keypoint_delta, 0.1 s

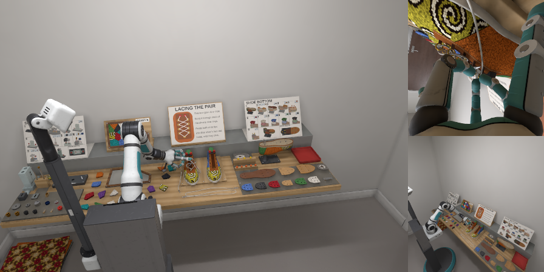R -190 1080 1448, 82 48 30, 0 -53 85, 13, tips 0 -15 133, 111 -36 131, 8 11 133, -9 12 132, -111 -36 131. Base. Camera 1203, -3 53 85, 100 5 0

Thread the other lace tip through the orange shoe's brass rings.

R503510502504493504505495494t500500500i503499497m500500500r500500500l498499499 B500500500
